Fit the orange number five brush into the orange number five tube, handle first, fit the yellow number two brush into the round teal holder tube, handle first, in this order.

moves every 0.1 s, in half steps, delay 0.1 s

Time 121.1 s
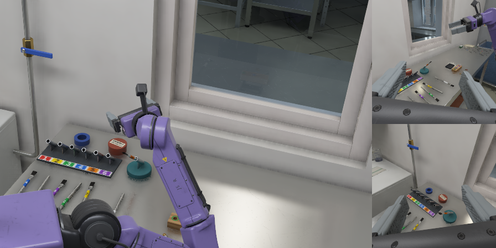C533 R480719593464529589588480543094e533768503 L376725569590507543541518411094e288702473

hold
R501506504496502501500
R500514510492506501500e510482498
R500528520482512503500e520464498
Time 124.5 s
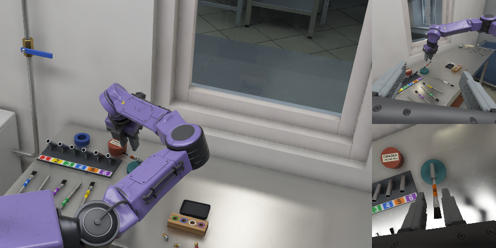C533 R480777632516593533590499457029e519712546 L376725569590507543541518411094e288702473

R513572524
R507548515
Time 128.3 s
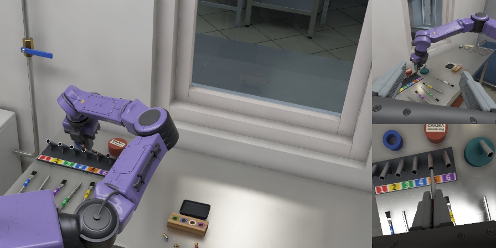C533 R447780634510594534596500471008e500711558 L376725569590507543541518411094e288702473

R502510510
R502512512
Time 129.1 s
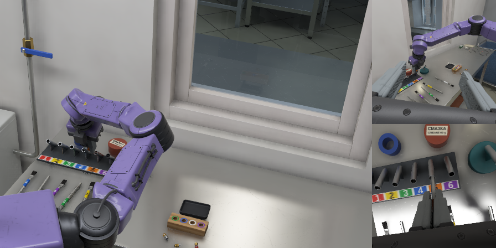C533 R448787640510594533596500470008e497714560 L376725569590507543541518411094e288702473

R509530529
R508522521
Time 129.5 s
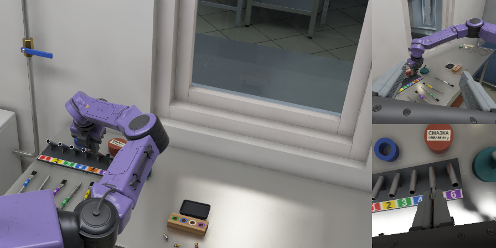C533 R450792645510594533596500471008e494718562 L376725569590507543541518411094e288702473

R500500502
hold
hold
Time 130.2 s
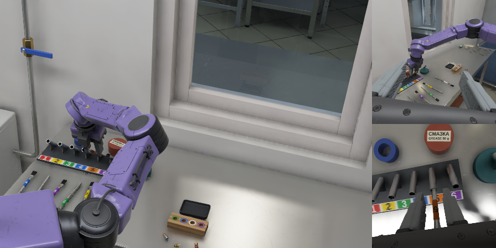C533 R450792645510594534596500471032e494718563 L376725569590507543541518411094e288702473

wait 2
R500482500
R500458500
R500426500
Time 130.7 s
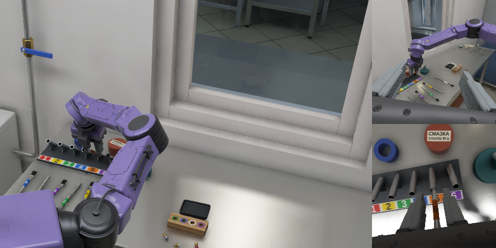C533 R450792645510594533596500471032e494718562 L376725569590507543541518411094e288702473

R500404498498496498500
R498400490495476495500
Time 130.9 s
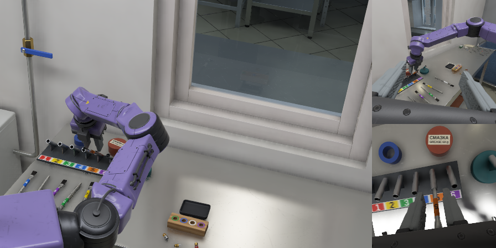C533 R450787645510594534596500471032e494716562 L376725570590507543541518411094e288702473

R496414480490452492500
R497446472486430488500
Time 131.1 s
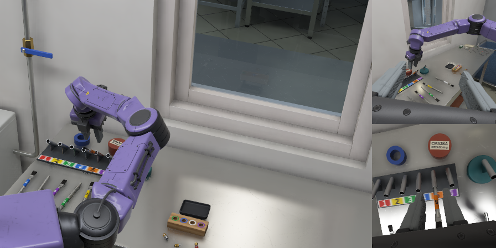C533 R450778645510594533597499474032e494712561 L376725569590507543541518411094e288702473

R498474468481418485500
R498492466479412484500
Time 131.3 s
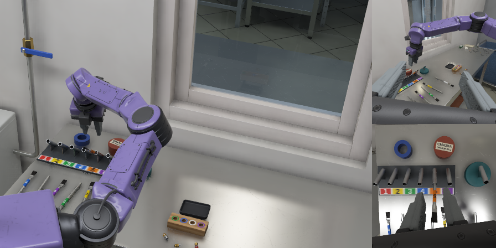C533 R449772643507595531600496493032e496709559 L375725569590507543541518411094e288702473

R497498464479410484500
R497500464479408486500
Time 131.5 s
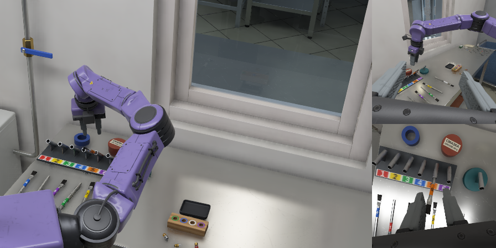C533 R449771640504596527598491519032e497709558 L376725569590507543541518411094e288702473

R497500462481408485500
R499500462481408485500
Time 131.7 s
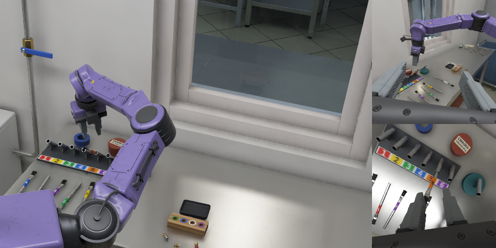C533 R449771637502598522589489544032e498708558 L376725569590507543541518411094e288702473

R499502462481408485500
R499504464482406489500
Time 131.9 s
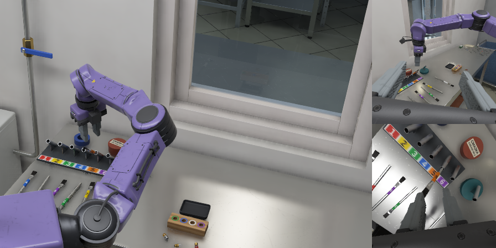C533 R449771633501599517573488567032e498707558 L376725569590507543541518411094e288702473

R497506462482406493500
R497508462483404497500
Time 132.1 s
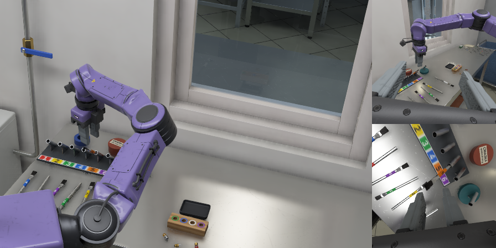C533 R449771630501599511552490585032e498707557 L376725569590507543541518411094e288702473

R499510462486404499500
R498514460486404503500
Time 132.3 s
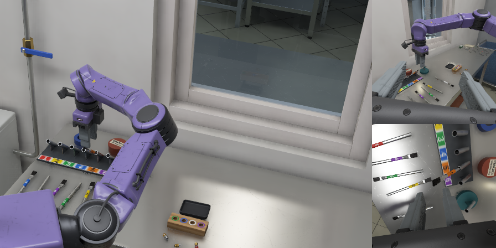C533 R448772627500600507526494596032e499707557 L375725569590507543541518411094e288702473

R498516460485406505500
R498518460485406507500
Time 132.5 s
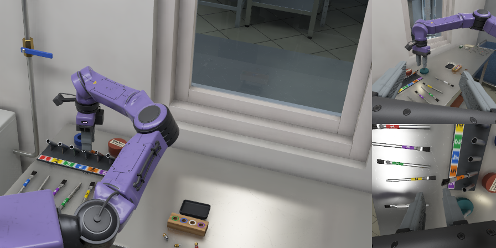C533 R448773624498600502498498600032e500707557 L376725569590507543541518411094e288702473

R498520460485406509500
R498524460485406509500
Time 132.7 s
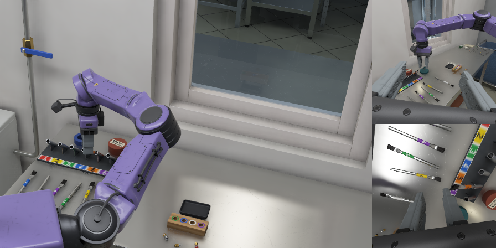C533 R448774620496600497471502596032e501708556 L376725569590507543541518411094e288702473

R499528462486408511500
R499540462486406511500
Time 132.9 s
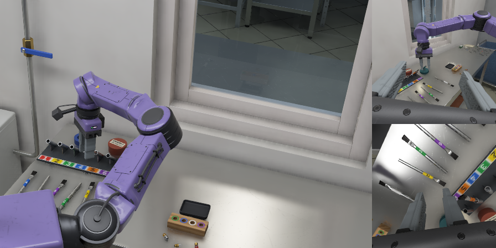C533 R448776617495600492446504584032e502708556 L376725569590507543541518411094e288702473

R499554464486408511500
R500576467486416513500
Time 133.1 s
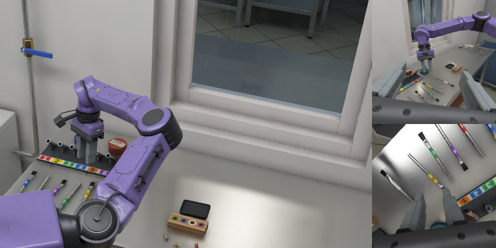C533 R448779614495599487425505566032e502709557 L376725569590507543541518411094e288702473

R499592474488428514500
R500586480492446512500
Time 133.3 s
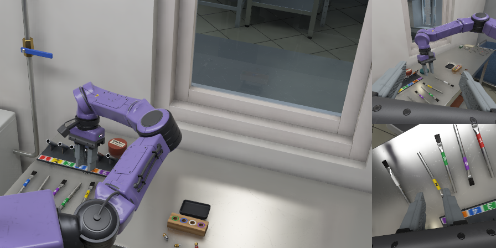C533 R448785611496598481410505544032e501711558 L376725569590507543541518411094e288702473

R499568486496462509500
R499538492
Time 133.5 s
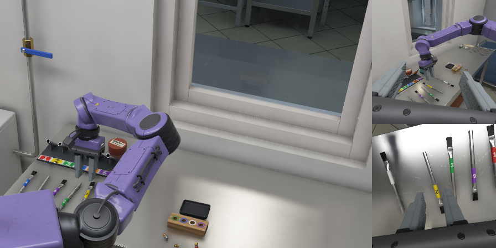C533 R448793609496597478404502527032e501715559 L376725569590507543541518411094e288702473

R499518496498490502500
hold
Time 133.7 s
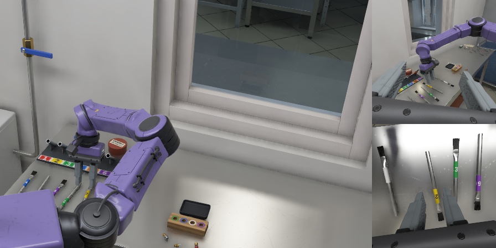C533 R448797608496597476402501519032e500717560 L376725570590507543541518411094e288702473

hold
hold
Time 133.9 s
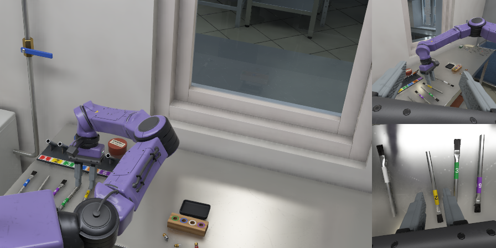C533 R448798608496597476401500517032e500717560 L376725569590507543541518411094e288702473

R500518498500502500497
R499538494
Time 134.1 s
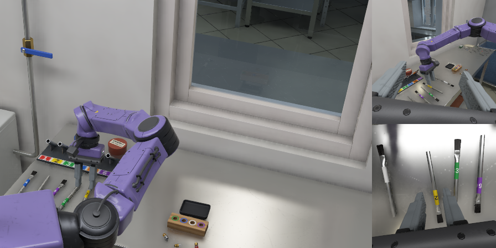C533 R448798608496597476401500517032e500717560 L376725569590507543541518411094e288702473

R499554492500500500496
R499556492
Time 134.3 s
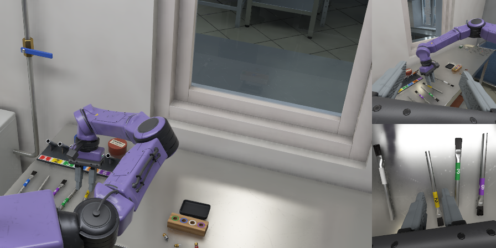C533 R448802607496597476402500518027e500718560 L376725569590507543541518411094e288702473

R499544496
R500528498
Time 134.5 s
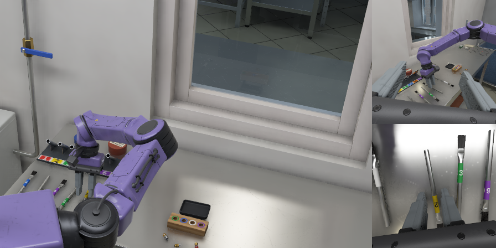C533 R447806607496597476402500517027e499720561 L376725569590507543541518411094e288702473

hold
hold
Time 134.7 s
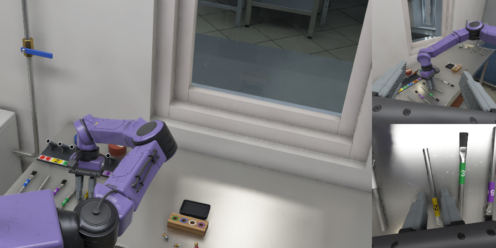C533 R447809607496597476402500517027e499722561 L376725569590507543541518411094e288702473

hold
R500502500500500500473
hold
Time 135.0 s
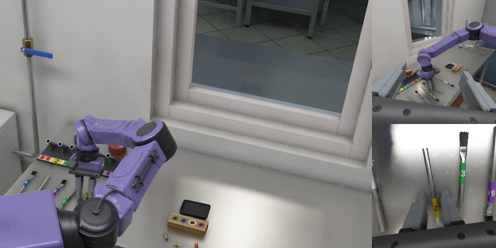C533 R447809607496597476402500517027e499722561 L376725569590507543541518411094e288702473

hold
hold
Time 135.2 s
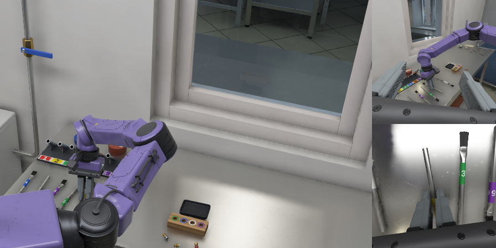C533 R447809607496597476402500517008e499722561 L376725569590507543541518411094e288702473

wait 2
R500480498
R500456498500504500500
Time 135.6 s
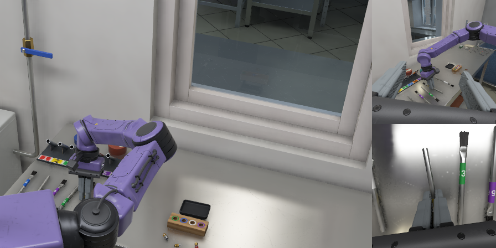C533 R447809607496597476402500517008e499722561 L376725569590507543541518411094e288702473

R500420500500518500500
R500392500500534500500
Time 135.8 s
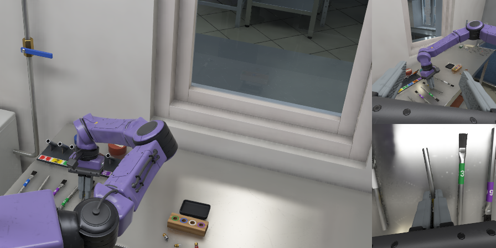C533 R447806607496597476402500518008e500721561 L376725570590507543541518411094e288702473

R500374500498552498500
R500370500494564499500
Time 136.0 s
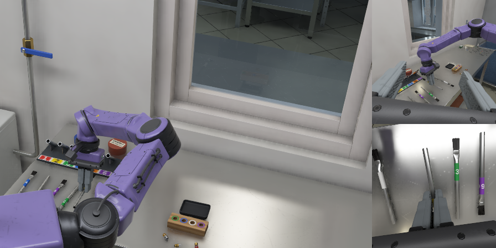C533 R447798607494597477403500526008e502717559 L376725569590507543541518411094e288702473

R506390501487578498500
R511414504481586497500
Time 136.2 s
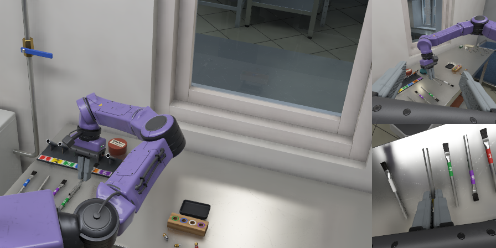C533 R447787607490597477409501543008e505714556 L376725569590507543541518411094e288702473

R517444505477590498500
R520464508475592499500
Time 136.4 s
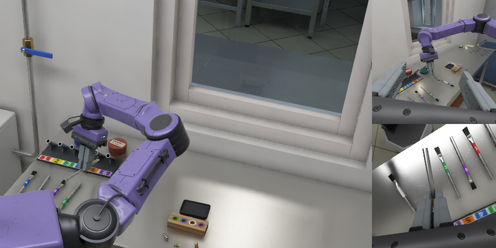C533 R448779607485596476423504563008e507712555 L375725569590507543541518411094e288702473

R522480508473592499500
R522486510473592499500
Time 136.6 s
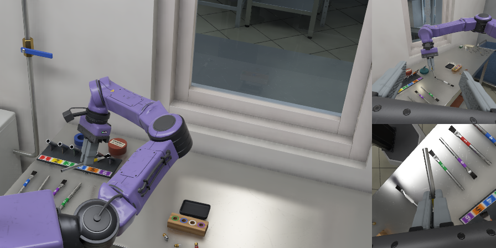C533 R450775607478594474442509581008e509712553 L375725569590507543541518411094e288702473

R522488510473590499500
R522490510475590499500
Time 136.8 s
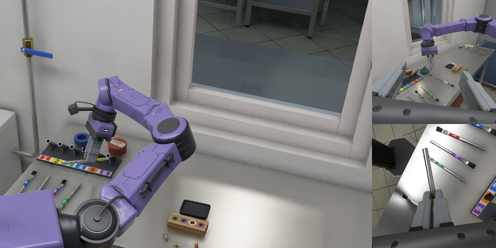C533 R452774608472592474466516593008e511713552 L376725569590507543541518411094e288702473

R523490512475590499500
R523490512473592499500
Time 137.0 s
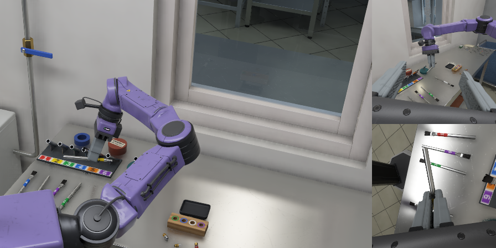C533 R453773609465590475492523597008e514714550 L376725569590507543541518411094e288702473

R525490514471592499500
R525490514467592500500
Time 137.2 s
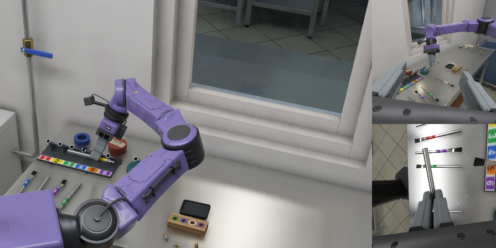C533 R455772610459589479518531594008e517715548 L376725569590507543541518411094e288702473

R527492513464590501500
R527496513460590502500
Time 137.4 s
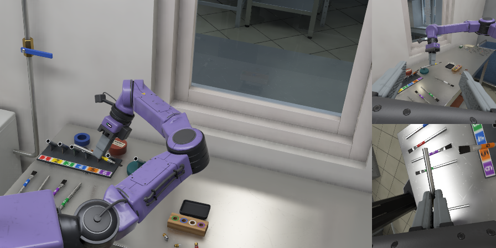C533 R458771611454587483542539582008e520716546 L376725569590507543541518411094e288702473

R529498511454586505500
R529498511450584507500
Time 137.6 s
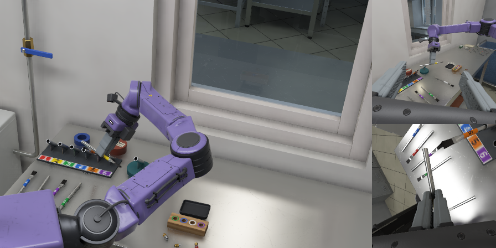C533 R460771613449585486561547563008e522718544 L376725569590507543541518411094e288702473

R529500511447580508500
R527500513445578510500
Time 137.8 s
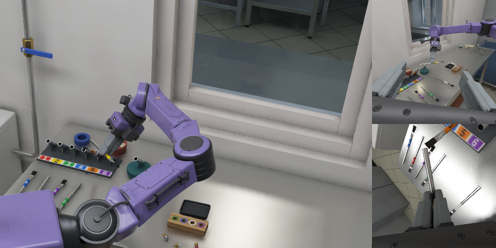C533 R462771613444582487573556539008e524719543 L376725569590507543541518411094e288702473

R527502513445578510500
R527502513445578510500
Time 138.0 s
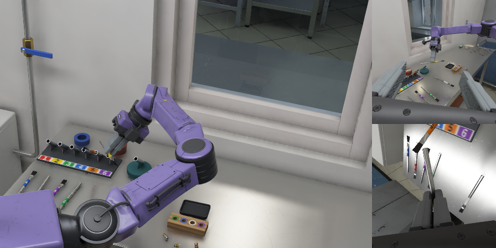C533 R465771615439578488577562512008e525720542 L376725569590507543541518411094e288702473

R529502513445578510500
R529502513445576512500
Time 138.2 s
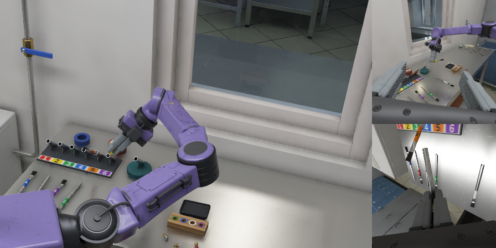C533 R467771616434574490575564484008e526721541 L376725569590507543541518411094e288702473

R530504517447572512500
R530510521451566511500
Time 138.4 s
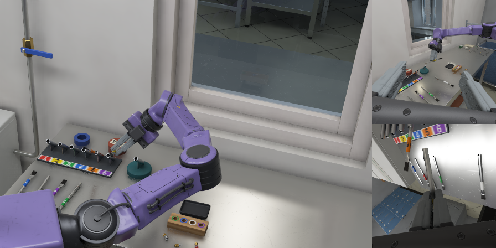C533 R469771617429571494566562457008e528723539 L376725569590507543541518411094e288702473

R528520527465550509500
R524530532478530504500
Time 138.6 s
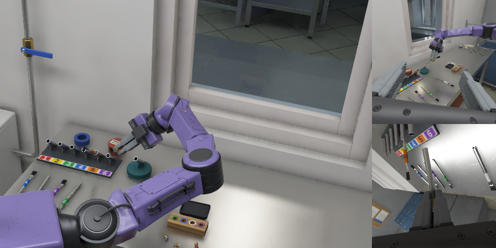C533 R472772618426567498553556436008e529724538 L376725569590507543541518411094e288702473

R518532531490514502500
R513528528
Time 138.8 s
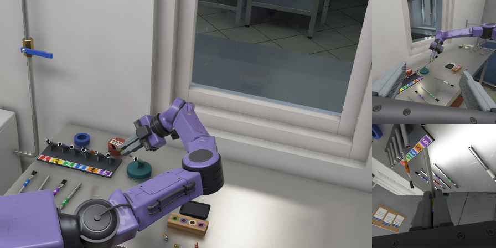C533 R474774621425566501544551426008e528724538 L376725569590507543541518411094e288702473

R508518519
hold
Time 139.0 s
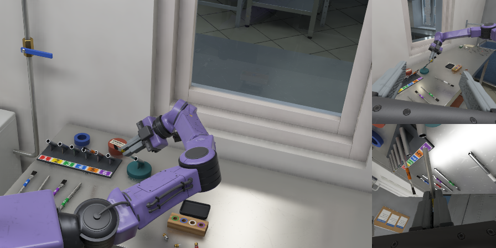C533 R476777624425566502542550424008e526724541 L376725569590507543541518411094e288702473

hold
hold
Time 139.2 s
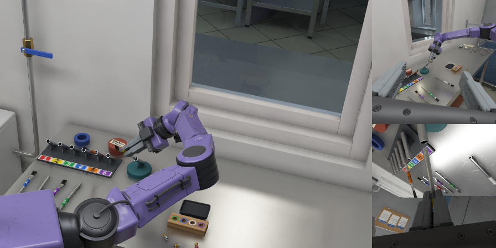C533 R476778625425566502542550424008e525725542 L376725570590507543541518411094e288702473

hold
hold
